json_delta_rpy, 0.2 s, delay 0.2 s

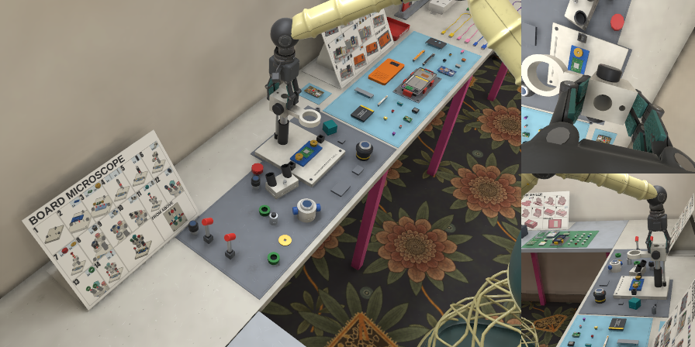R 857 -468 206, 0 0 -100, 89 -45 0, 65. Camera 677 793 1204, 13 -67 -73, -98 -20 0

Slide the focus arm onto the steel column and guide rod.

{"arm": {"position": {"x": 0.0, "y": 0.0, "z": -21.1}, "grip": 0.46}}
